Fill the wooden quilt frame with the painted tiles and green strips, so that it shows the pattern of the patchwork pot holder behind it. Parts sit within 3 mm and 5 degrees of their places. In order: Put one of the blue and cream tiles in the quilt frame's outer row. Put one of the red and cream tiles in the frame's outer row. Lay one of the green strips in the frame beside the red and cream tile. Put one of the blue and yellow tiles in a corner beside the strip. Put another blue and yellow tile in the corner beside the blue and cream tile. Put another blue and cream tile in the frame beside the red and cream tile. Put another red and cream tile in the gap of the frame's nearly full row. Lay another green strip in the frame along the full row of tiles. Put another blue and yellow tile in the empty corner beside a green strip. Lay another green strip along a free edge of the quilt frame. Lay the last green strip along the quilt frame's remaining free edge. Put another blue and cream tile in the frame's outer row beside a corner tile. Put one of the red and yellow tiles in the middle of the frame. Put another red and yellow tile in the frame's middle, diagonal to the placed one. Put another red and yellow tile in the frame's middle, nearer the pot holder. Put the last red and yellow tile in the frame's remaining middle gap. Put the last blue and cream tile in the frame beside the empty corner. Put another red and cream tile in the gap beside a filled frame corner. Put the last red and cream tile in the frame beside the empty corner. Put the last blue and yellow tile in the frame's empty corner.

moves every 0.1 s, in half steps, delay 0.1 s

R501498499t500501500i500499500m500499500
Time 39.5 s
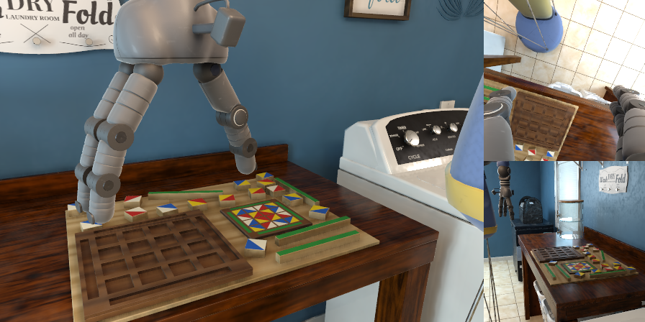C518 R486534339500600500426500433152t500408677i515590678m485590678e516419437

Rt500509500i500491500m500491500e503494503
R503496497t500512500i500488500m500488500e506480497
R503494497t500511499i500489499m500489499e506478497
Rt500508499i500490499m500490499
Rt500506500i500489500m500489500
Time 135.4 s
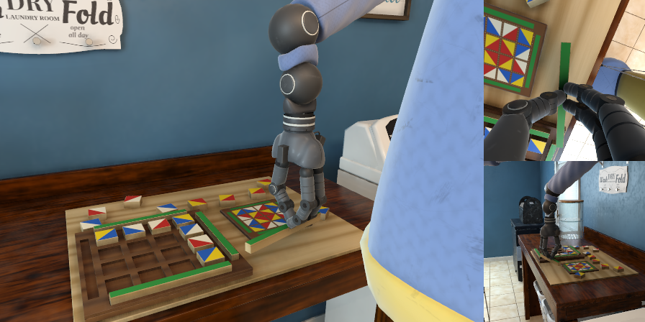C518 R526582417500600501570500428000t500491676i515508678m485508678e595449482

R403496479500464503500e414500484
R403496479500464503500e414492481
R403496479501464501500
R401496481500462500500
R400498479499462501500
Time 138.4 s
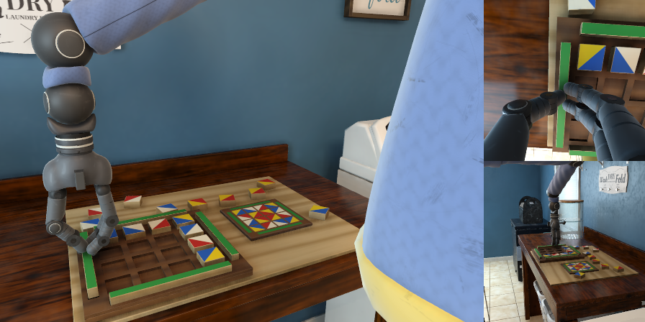C518 R429590401499600499589501546000t500491676i515508678m485508678e513450446

R500506497
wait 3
Rt500506497m500495498
Rt500502498i500498499m500498499
R503498497t500496500i500504500m500504500
R501496496t500491501i500509501m500509501
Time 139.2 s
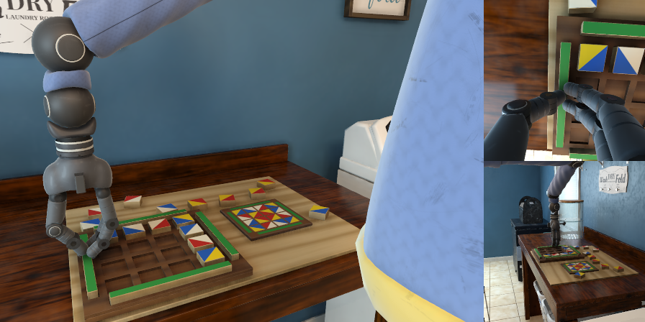C518 R429591401499600500589501546000t500490676i515508677m485508677e512451446

R500490497t500491501i500509501m500509501
R499482499t500495501i500505501m500505501
R496476507t500491500i500509500m500509500
R492476520500498500500i500508500m500508500
R484484542500496500500
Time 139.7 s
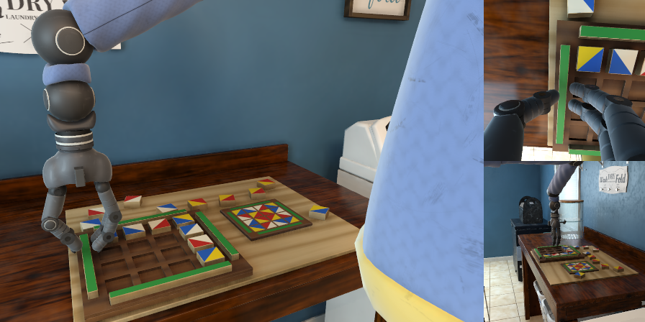C518 R429588401499600500589501546015t500480677i515518678m485518678e513449446

R477492558500494500500
R471498571500494500500
R468498579500494500500
R468500582501494501500
R470500581501494501500
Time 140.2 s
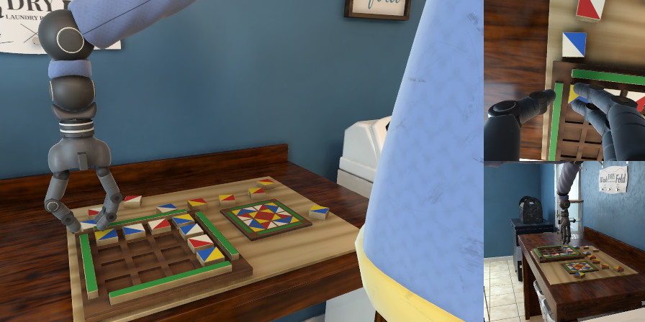C518 R422587420500600499586501550027t500475677i515524678m485524678e514448447

R472504572503494500500
R476506562503494500500
R482506543
R489502527501498501500
R496500510
